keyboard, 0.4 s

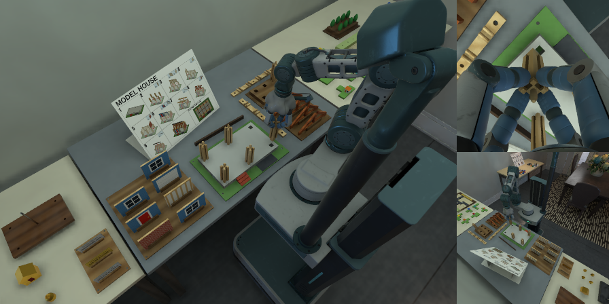R 185 848 724, 0 100 1, -76 1 -65, 17, tips 0 -17 157, 18 0 157, 0 19 157, -18 0 157. Base. Camera 1819, 0 82 57, 100 0 0

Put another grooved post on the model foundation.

> a2 f8 s7 x14 index 0 -1 0 ring 0 -1 0
